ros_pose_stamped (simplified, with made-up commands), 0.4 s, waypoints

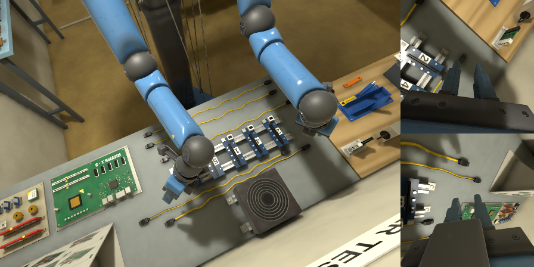R 636 -257 145, 11 -54 -84, 52 -69 51, 27. L 649 244 170, 2 44 -90, 87 44 23, 27. Base. Camera 762 -170 777, -39 11 -91, 41 91 -7
right_pose: {position: {x: 0.6357, y: -0.2572, z: 0.1448}, orientation: {x: 0.918, y: 0.274, z: -0.023, w: 0.285}}
right_gripper: {position: 0.0272}
left_pose: {position: {x: 0.6485, y: 0.2438, z: 0.1701}, orientation: {x: -0.491, y: -0.841, z: -0.201, w: 0.107}}
left_gripper: {position: 0.0274}
base: {forward: 0.0000, left: 0.0000, turn_left: 0.000}

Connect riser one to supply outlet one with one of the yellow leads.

right_pose: {position: {x: 0.6686, y: -0.2631, z: 0.1709}, orientation: {x: 0.779, y: 0.531, z: -0.148, w: 0.300}}
left_pose: {position: {x: 0.6677, y: 0.2378, z: 0.1970}, orientation: {x: -0.662, y: -0.699, z: -0.200, w: 0.185}}
